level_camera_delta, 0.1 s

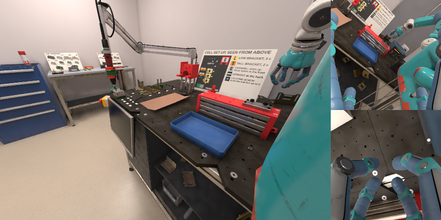R 470 104 440, 26 92 30, -37 38 -85, 25, tips 0 -19 123, 20 0 123, 0 19 123, -19 0 123. L -343 -60 -4, 70 -1 71, 0 -100 -1, 126, tips 0 73 123, 73 0 123, 0 -73 123, -73 0 123. Base. Head -46 28. Camera 1116, 0 46 89, 100 0 0

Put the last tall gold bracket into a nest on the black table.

R508500506500503499499t500501500i500500500m500500500r500500499 L499500501500500500500 B500500500
